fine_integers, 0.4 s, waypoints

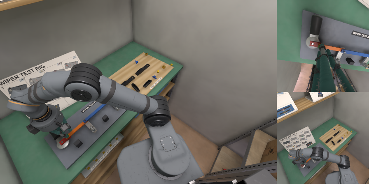R 354 418 88, 0 1 -100, 100 -6 0, 25. Camera 10 144 729, 57 -21 -79, -35 -94 0
35411,41833,8765,-22805,-21566,-110,2524

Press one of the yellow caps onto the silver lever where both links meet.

41907,27466,9642,-26538,-16807,-98,3127
